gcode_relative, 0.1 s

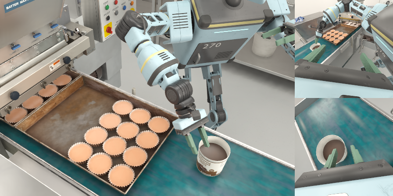R 668 -326 125, 60 26 -76, 34 -94 -5, 42. L 370 59 332, -6 -93 -37, -93 18 -31, 110. Camera 1186 -653 890, -71 18 -68, 23 97 2

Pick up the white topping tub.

T1 G91 G1 X8.2 Y2.6 Z-9.0
